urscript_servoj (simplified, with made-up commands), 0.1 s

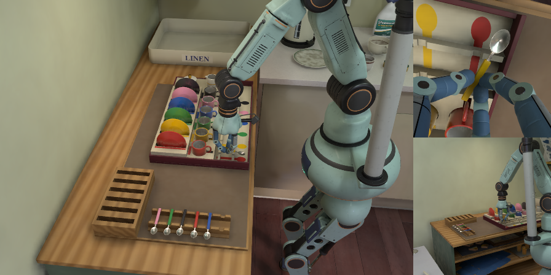R joints -17 16 124 -2 34 -53, 370 119 71, 0 1 -100, 31 95 1, 4, tips 0 -18 146, 5 1 147, -6 1 147. Torso joints 304. Base. Camera 315 1126 940, 9 -77 -63, -99 -12 0
servoj([-0.3027, 0.2870, 2.1560, -0.0430, 0.6015, -0.9168])
rq_move(248)
set_thumb([0.000, -0.018, 0.146])
set_index([0.005, 0.001, 0.147])
set_middle([-0.006, 0.001, 0.147])
set_torso([0.304])
set_base([0.000, 0.000, 0.0000])

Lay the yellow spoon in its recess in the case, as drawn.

servoj([-0.1825, 0.2711, 2.1925, -0.0388, 0.5794, -1.2664])
rq_move(247)
set_thumb([0.000, -0.010, 0.142])
set_index([-0.009, -0.005, 0.139])
set_middle([0.009, -0.005, 0.139])
